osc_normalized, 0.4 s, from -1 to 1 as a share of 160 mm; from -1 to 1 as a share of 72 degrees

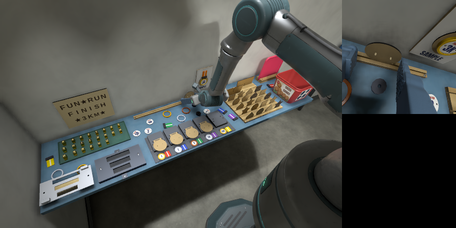R 688 -194 37, 68 -39 -62, -36 -92 17, 72. Base. Camera 195 440 733, 51 -46 -73, -67 -74 0

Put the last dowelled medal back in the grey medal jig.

[-0.002, 0.002, -0.004, 0.000, 0.000, 0.000, -0.19, 0.000, 0.000, 0.000]
